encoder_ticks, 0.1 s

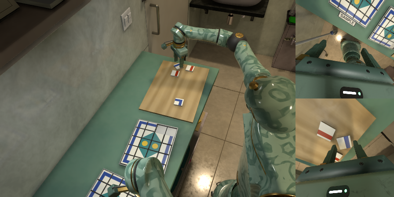R joints 116 81 -99 74 -126 113 -78, 471 -607 895, 0 0 -100, 57 -82 0, 52. L joints 151 48 -111 102 163 -121 93, 477 250 1087, 1 0 -100, 1 -100 0, 110. Torso joints 203. Base. Camera 391 454 1801, 17 -64 -75, -98 -18 -8
3369,2969,919,2896,616,3333,1159,52,3766,2593,786,3212,3906,670,3108,110,203,0,0,2048

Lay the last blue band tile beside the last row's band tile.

3363,2971,919,2899,621,3324,1159,52,3766,2593,786,3212,3906,670,3108,110,203,0,0,2048
